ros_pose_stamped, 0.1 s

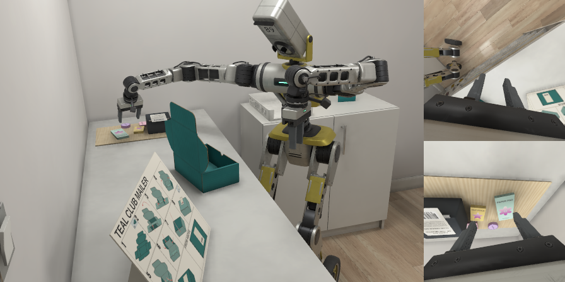R 264 -749 910, -22 -41 -88, 88 -47 0, 80. L 526 199 1036, 0 0 -100, 100 -5 0, 40. Base. Camera 1691 634 1534, -78 -50 -37, -52 85 -5
right_pose: {position: {x: 0.2636, y: -0.7494, z: 0.9100}, orientation: {x: 0.832, y: 0.499, z: -0.208, w: 0.122}}
right_gripper: {position: 0.0797}
left_pose: {position: {x: 0.5265, y: 0.1990, z: 1.0365}, orientation: {x: 0.724, y: 0.689, z: 0.002, w: 0.000}}
left_gripper: {position: 0.0398}
base: {forward: 0.0000, left: 0.0000, turn_left: 0.000}

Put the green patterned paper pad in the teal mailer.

right_pose: {position: {x: 0.2593, y: -0.7508, z: 0.9100}, orientation: {x: 0.834, y: 0.496, z: -0.209, w: 0.122}}
left_pose: {position: {x: 0.5270, y: 0.1956, z: 1.0365}, orientation: {x: 0.726, y: 0.688, z: 0.002, w: 0.000}}
